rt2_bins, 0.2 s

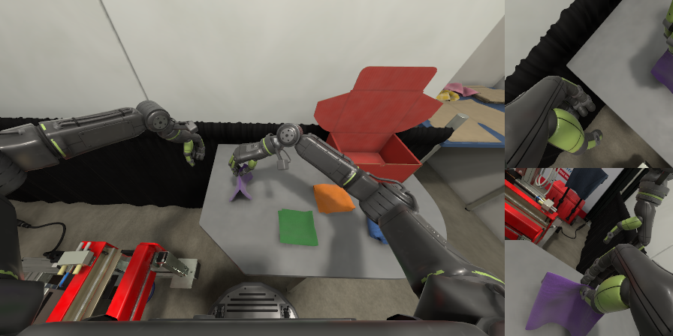R 489 44 902, 1 26 -97, 4 96 26, 0, tips 16 43 122, 20 58 125, 4 57 125, -13 53 122, -28 54 110. L 550 211 909, -23 -1 -97, -92 33 21, 30, tips 15 -24 124, 21 -69 125, 4 -69 125, -13 -69 122, -27 -72 109. Base. Head 0 48. Camera 103 1 1360, 67 0 -74, 0 -100 0

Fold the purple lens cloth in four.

0 122 139 138 140 128 131 255 128 128 128 128 128 128 128 128 128 128 128 128 128 128 128 128 128 128 128 128 128 176 128 128 128 128 128 128 128 128 128 128 128 128 128 128 128 128 128 128 128 128
